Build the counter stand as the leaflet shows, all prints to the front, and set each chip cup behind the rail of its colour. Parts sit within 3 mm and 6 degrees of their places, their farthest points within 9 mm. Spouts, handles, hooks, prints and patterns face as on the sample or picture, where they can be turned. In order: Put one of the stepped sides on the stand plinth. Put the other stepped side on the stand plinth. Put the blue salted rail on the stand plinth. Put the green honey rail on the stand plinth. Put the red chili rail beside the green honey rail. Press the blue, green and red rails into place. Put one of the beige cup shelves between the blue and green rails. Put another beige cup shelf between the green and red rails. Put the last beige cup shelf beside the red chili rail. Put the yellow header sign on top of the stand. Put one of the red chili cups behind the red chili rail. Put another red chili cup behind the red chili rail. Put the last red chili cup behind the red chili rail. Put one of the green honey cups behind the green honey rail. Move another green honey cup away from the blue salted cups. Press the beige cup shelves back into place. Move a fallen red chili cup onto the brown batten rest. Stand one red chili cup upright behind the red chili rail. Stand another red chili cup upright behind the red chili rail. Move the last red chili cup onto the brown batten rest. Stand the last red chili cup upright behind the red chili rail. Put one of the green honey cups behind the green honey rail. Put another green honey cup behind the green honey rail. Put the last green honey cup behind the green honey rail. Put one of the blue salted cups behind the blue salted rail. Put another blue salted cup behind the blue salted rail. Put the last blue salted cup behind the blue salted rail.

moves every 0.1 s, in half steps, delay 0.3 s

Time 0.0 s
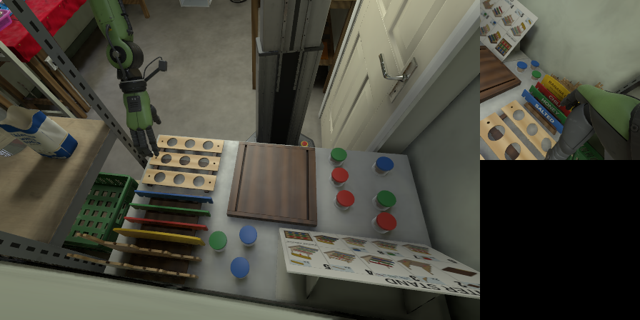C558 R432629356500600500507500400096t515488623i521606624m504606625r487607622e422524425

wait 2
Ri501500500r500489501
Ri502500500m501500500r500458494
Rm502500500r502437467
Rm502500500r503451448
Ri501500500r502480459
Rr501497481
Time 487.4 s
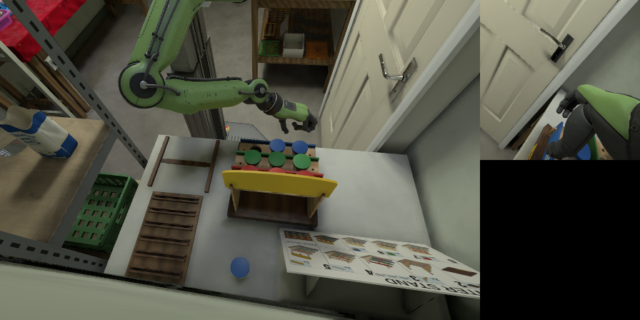C558 R540652376523597497597477502056t515511624i523582625m506582625r490540566e442579353

R466506526518468489500
R462506523518470489500
R459502520516472488500
R456500517517474486500
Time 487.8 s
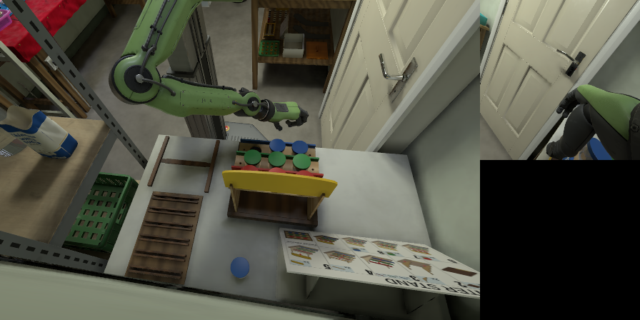C558 R535654383529595514593469521056t515511624i523582625m506582625r490540566e442574351

R453498512516476485500
R448496508516478485500
R445490502514478483500
R442488497513480482500
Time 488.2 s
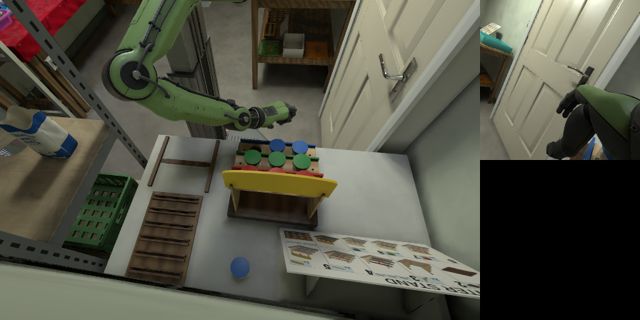C558 R526654388533589532583457534056t515511624i523582625m506582625r490540566e440572351

R441488491511482481500
R439488484511484481500
R437486477511484481500
R437488466509486481500
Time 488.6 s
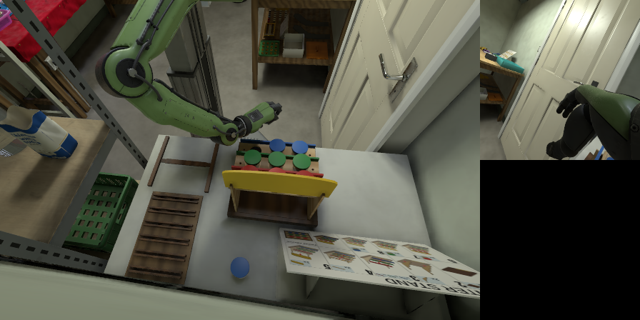C558 R515652388538581545571443541056t515511624i523582625m506582625r490540566e438570352

R436488455504490480500
R434492442500492482500
R431496430494494482500
R433502418488498487500
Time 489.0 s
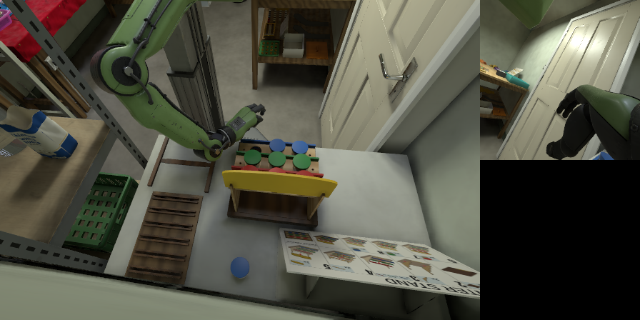C558 R502649383544572554558431544056t515511624i523582625m506582625r490540566e436570352

R436508412482502490500
R441512409477504496500
R445514407473508498500
R451516404470510501500
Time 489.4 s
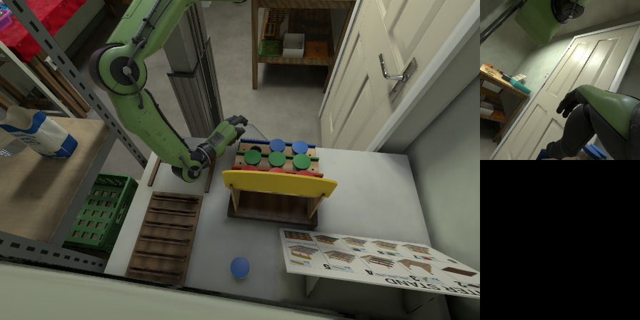C558 R488649367551569551549428549056t515511624i523582625m506582625r490540566e436570353

R455518402466512502500
R462518403464514505500
R469518404465516507500
R478518407464518508500
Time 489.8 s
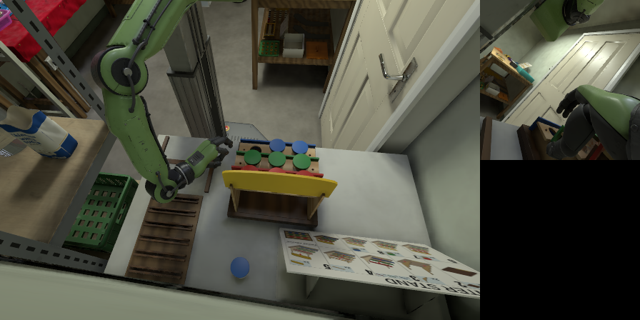C558 R477652347554577534551438560056t515511624i523582625m506582625r490540566e436572353

R484518409464518508500
R491518410464520508500
R499516409467522508500
R509516410468522506500
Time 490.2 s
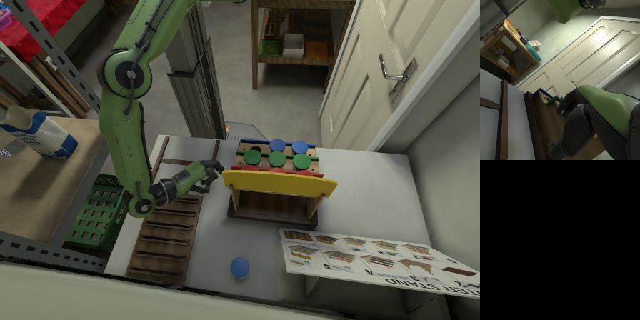C558 R471656327553585507561457567056t515511624i523582625m506582625r490540566e438574353

R521516409468524506500
R532516411468524507500
R543514410471526506500
R552514413472528505500
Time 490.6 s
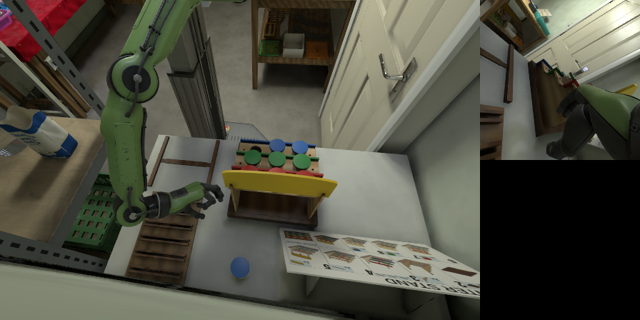C558 R471659307547586479572476565056t515511624i523582625m506582625r490540566e442577352

R559514416473530503500
R559514426476528503500
R552514440478526504500
R541512456483520504500
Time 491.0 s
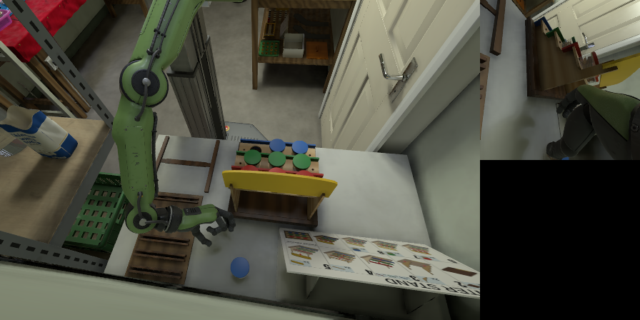C558 R480661288537580454584492553056t515511624i523582625m506582625r490540566e448580351

R528510474489514504500
R515506486496508502500
R507502495497504500500
hold
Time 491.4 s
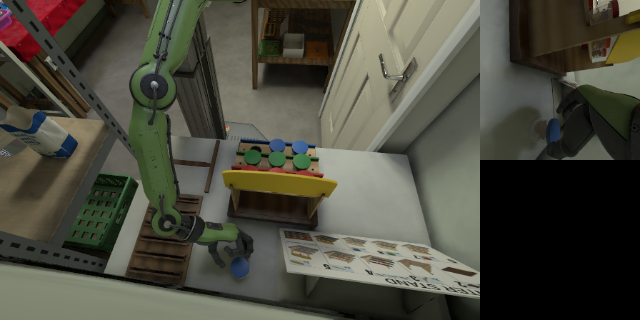C558 R489664276526574438592501538056t515511624i523582625m506582625r490540566e451582350

R502500501500500500500
hold
hold
hold
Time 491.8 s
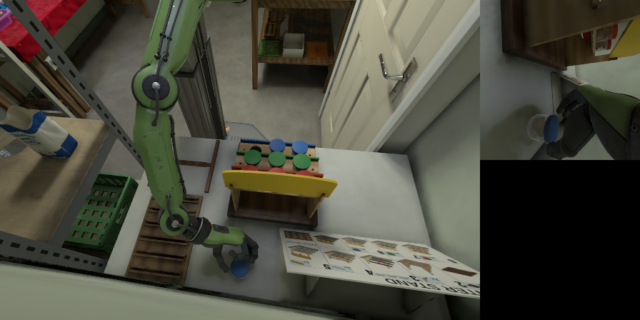C558 R490664274523573435593502536056t515511624i523582625m506582625r490540566e451582350

R498502499497502500500
R500508497493502502500
R501516496490504502500
R503520497489504501500
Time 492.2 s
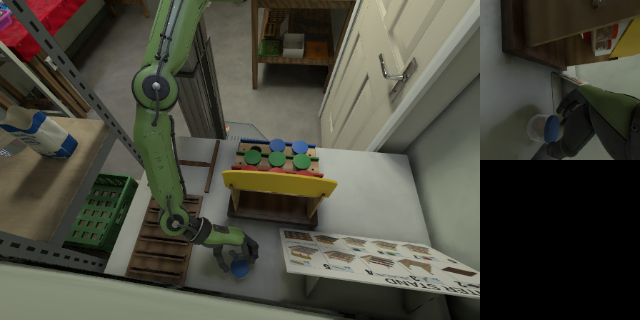C558 R490664274524573436593502536056t515511624i523582625m506582625r490540566e451583350

R501520498492504501500
R500516500494504500500
R502508501
R502504501497500500500
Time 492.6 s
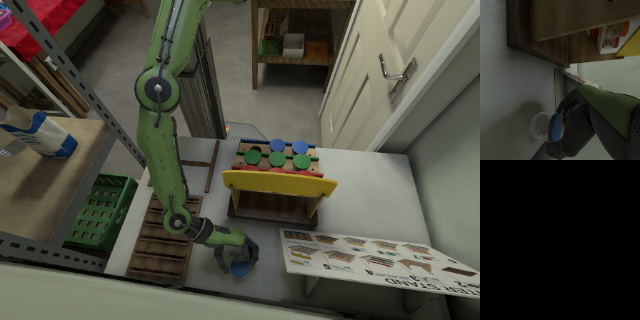C558 R490668273521569431594505533056t515511624i523582625m506582625r490540566e452586352

hold
R500500500
Rt500505500i500496500m500496500
Ri500495500m500495500
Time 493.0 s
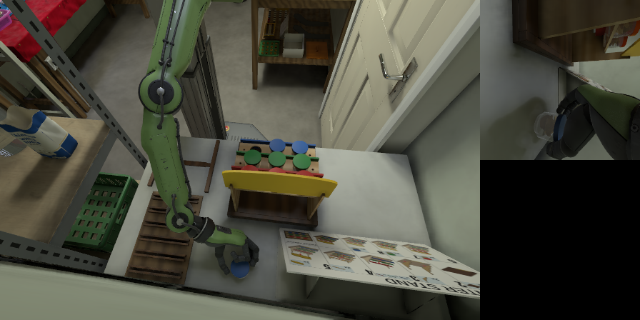C558 R491669273520567429594506532056t515511624i523582625m506582625r490540566e453588353

Rt500505500i500495500m500495500
Rt500504500i500495500m500495500
Rt500499500i501500500m500499500
Rt500505500i500499500m500498499
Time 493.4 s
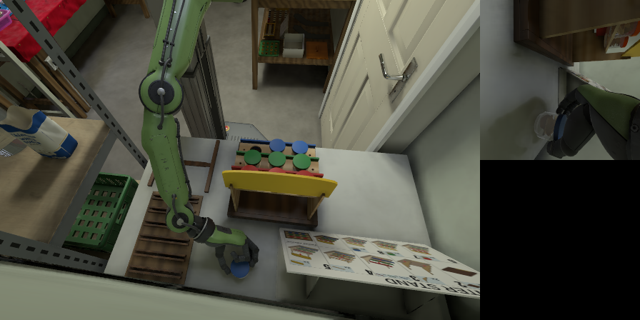C558 R491669273520567429594506532049t515515624i523578625m506578625r490540566e453588353

Rt501510499i499497500m500497499r500500497
Rt501513498i499495499m500495498
R500496500t500511498r500500497
R500488500503498500500t500512498i500493499m500493498r500500497
R500474500508496499500m500493499
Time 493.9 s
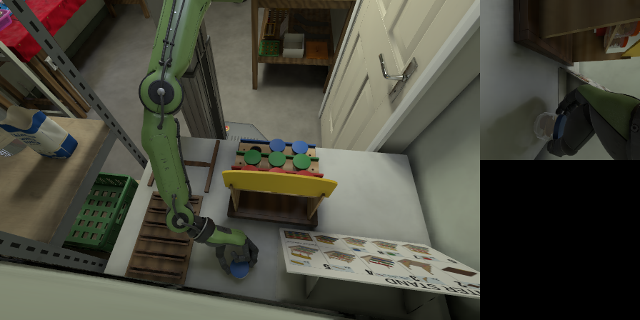C558 R491669273520567429594506532046t515516624i523577626m506577625r490540564e453588353

R503458503511488502500r500500497
R509444508512478505500
R512436513513470506500r500501497
R517432517515468507500
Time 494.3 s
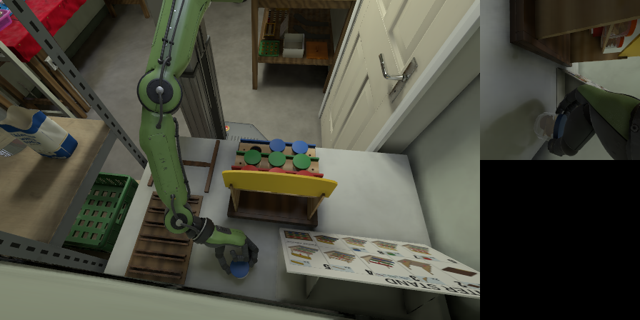C558 R491666273522570432594504535045t515516624i524576625m506577625r490540561e452583350

R520430520515468507500
R523430520515468507500r500501499
R523432520515466510500
R524434521516466512500
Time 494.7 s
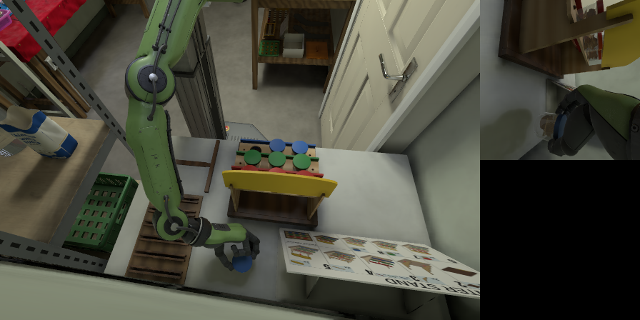C558 R494653276532577445584504554045t515516624i524576625m506577625r490541557e453570344

R526432522516468512500r500501499
R528428522516468512500
R532426525516468512500
R535424527516468512500
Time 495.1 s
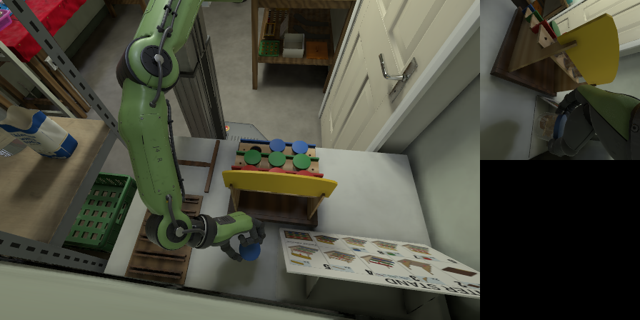C558 R499639281537585462569503573045t515516624i524576625m506577625r490542557e460559339

R536418526516470512500
R537414527516470512500
R539408528516470509500
R536406531516472506500
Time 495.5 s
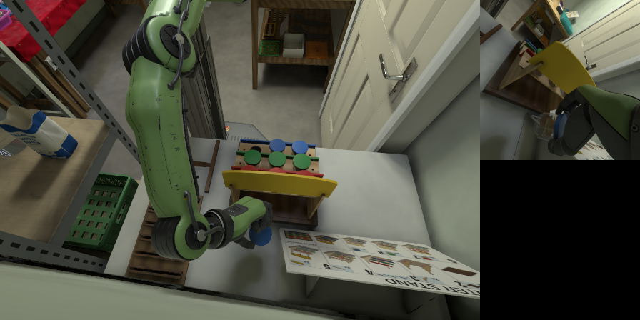C558 R506624286536591480550499586045t515516624i524576625m506577625r490543556e470549337

R536404531517476502500
R538404533515480498500
R544412535516480490500
R551420539514480483500
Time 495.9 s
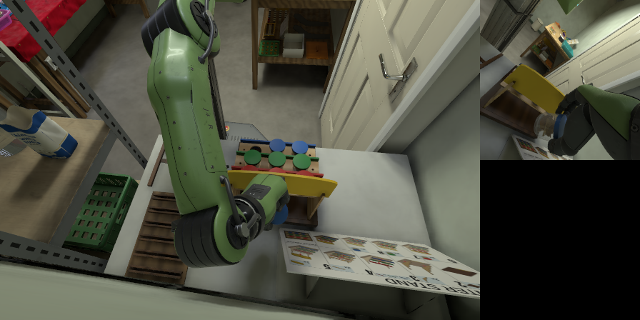C558 R513605293533594498532491594045t515516624i524576625m506577625r490543556e481542336

R560434544513480479500
R569446549510480474500
R573462556506478471500
R577474561505478470500
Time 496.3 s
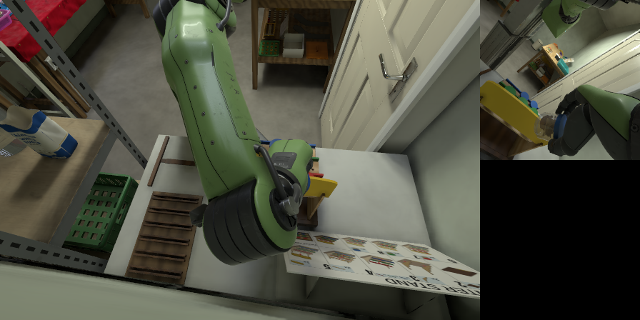C558 R523587301539591513517479596045t515516624i524576625m506577625r490543556e485536337

R577484564502482470500
R577490567499484470500
R571494567498488472500
R564498564497490476500
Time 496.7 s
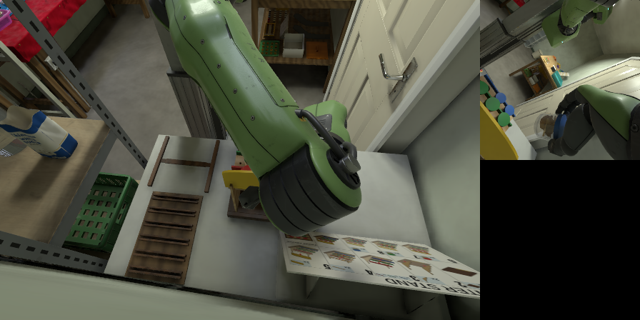C558 R539579313554581524497474596045t515516624i524576625m506577625r490543556e484531337

R547500549497494482500
R531500532498498487500
R514502515
R505502504500500497500
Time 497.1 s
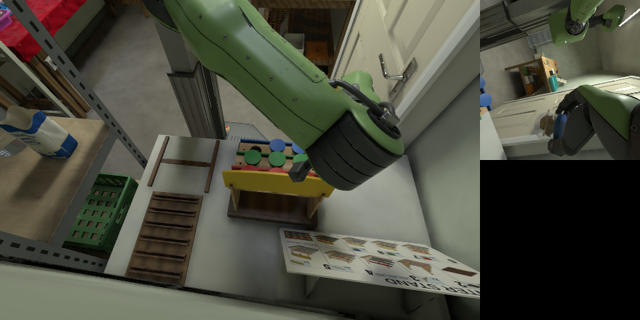C558 R554578326565571528484477596045t515516624i524576625m506577625r490543556e482528338

hold
hold
hold
B499500495
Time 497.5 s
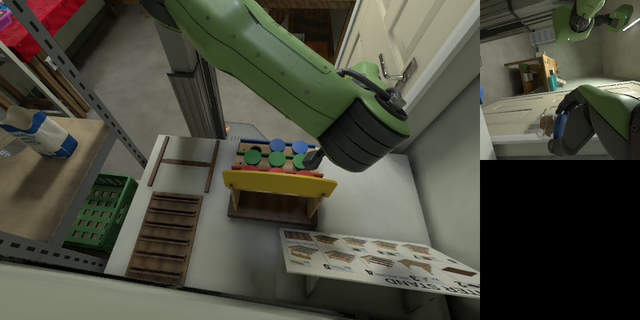C558 R557578329568568528482478596045t515516624i524576625m506577625r490543556e481528338

B498500483
B495500465
R496498499t502512499 B493500448
R491498498 B491500438
B491501434
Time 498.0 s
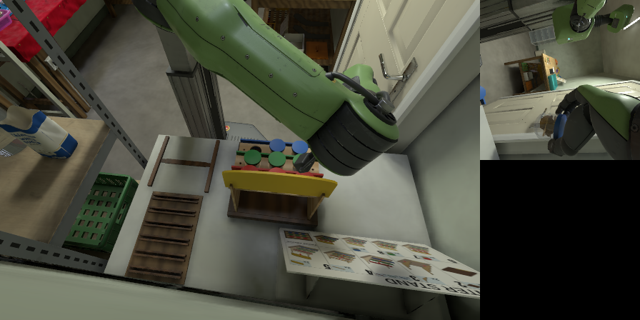C558 R550578325569568524487479597045t515516624i524576625m506577625r490543556e474528337

B491501436
B492500444
B494500459
B497500475
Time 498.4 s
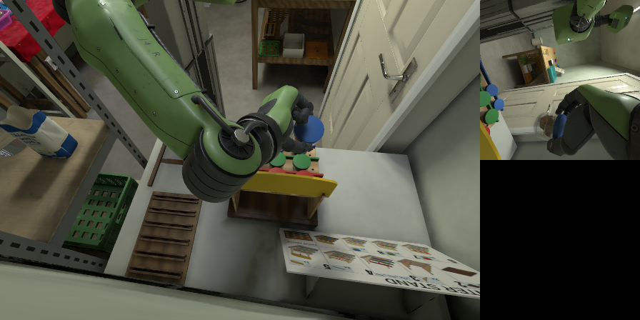C558 R517578314572568511505478597045t516516625i524576625m506576625r490543556e446529340

R506500501t500512498
R508500501
hold
hold
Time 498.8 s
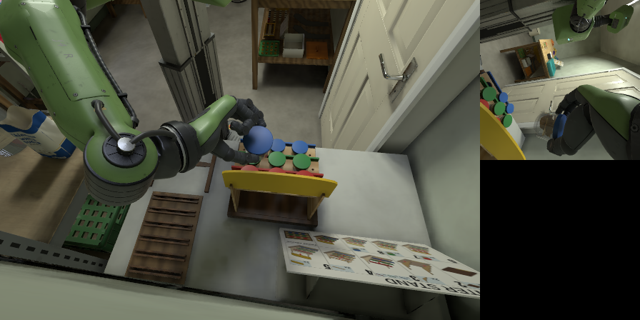C558 R503578311573568505513478597045t516516625i524576625m506576625r490543556e434529343

hold
R506506507501502498500
R521514511501504498500
R537524520502508496500
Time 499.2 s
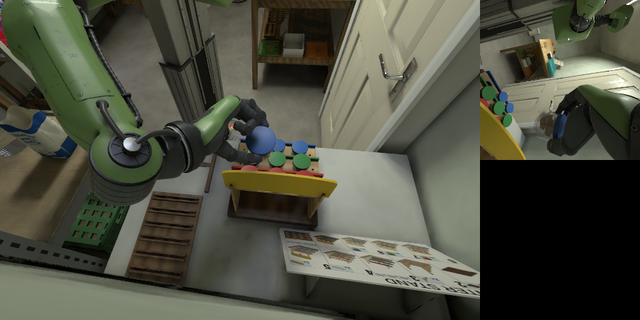C558 R504578311573568506513478597045t516516624i524576625m506576625r490543556e435529343

R549532527502514494500
R556540532502518494500
R558542533500520494500
R557540535500520494500
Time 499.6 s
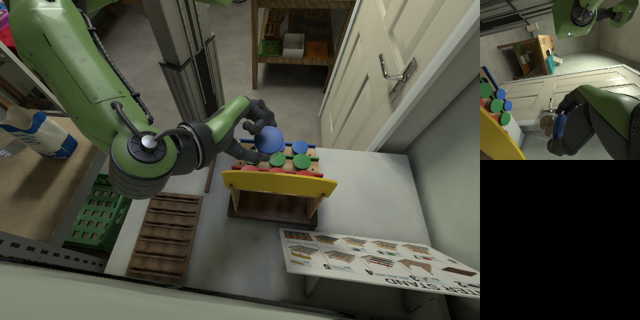C558 R511582315575566502518477596045t516516624i524576625m506576625r490543556e433531343

R555540534501522492500t499512498
R550538532499522491500
R543538531499524493500
R538536529499524493500
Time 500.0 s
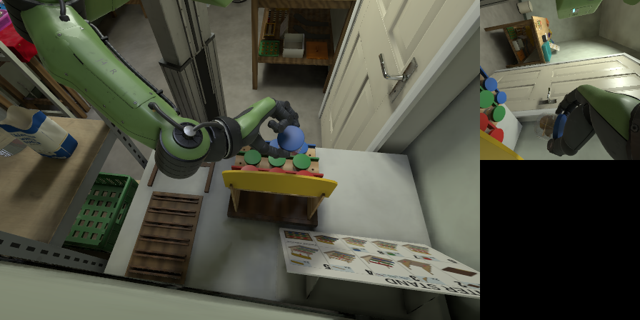C558 R523591321577563491531475592045t515516624i524576625m506576625r490543556e430536343

R536534528499524493500
R532532527497526492500
R528532527497526492500
R522530529497526492500
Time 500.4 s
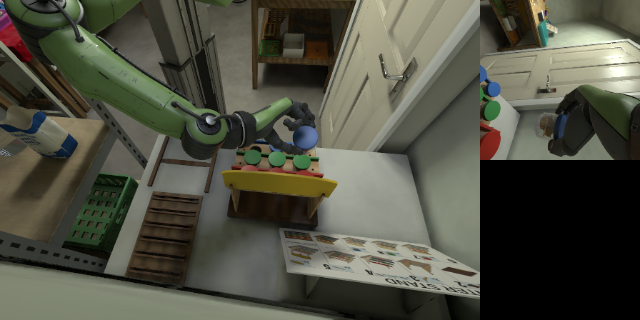C558 R531598327578559478545474586045t514516624i524576625m506576625r490543556e426544344

R519528527497526492500
R514526528497528492500
R510526528497528492500
R507526529499528493500
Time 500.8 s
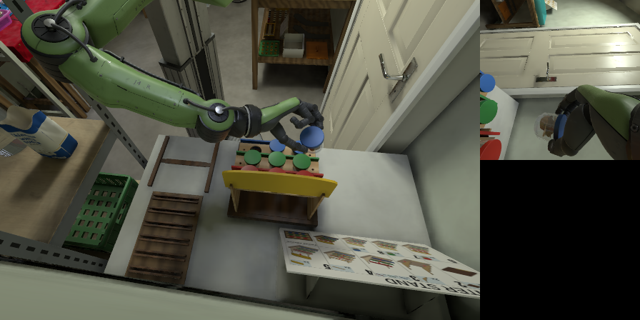C558 R536604332575554462559473576045t514516624i524576625m506576625r490543556e422556347

R503526529498530495500
R499526532497530497500
R494526534498530499500t502512499
R491528537499530502500
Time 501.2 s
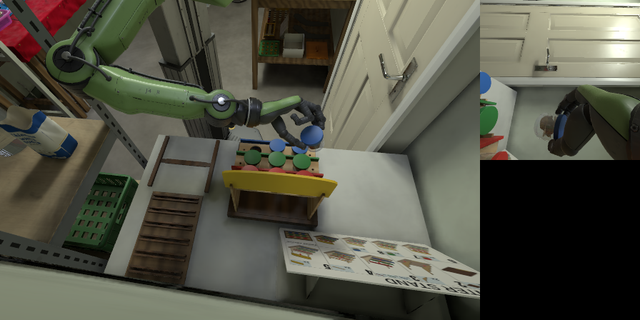C558 R537610337568550446572471563045t514516624i524576625m506576625r490543556e417572354

R488528538498528504500
R482532542498526510500
R474536546498522514500
R463542552500518520500
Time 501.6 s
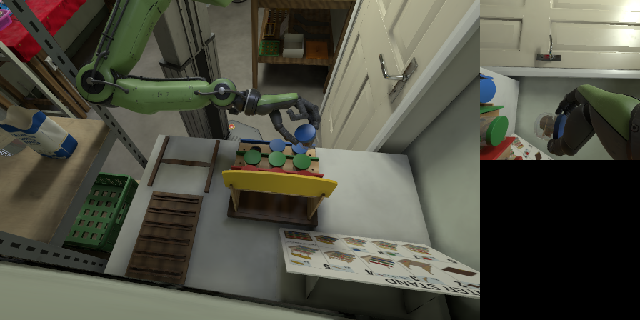C558 R535616344554549432584472547045t516516625i524576625m506576625r490543556e416593367

R454546557503512525500
R447548554502506527500
R444546546502502527500
R442548539503500525500
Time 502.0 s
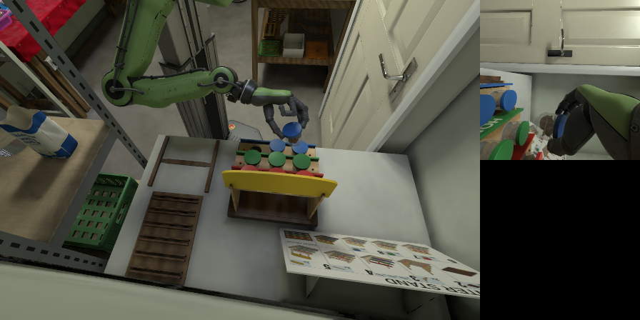C558 R527624354538555425592484535045t516516625i524576625m506576625r490543556e414607385

R442550534505498524500
R445550527504498521500
R453548519504498517500t500513498
R463554510506498511500
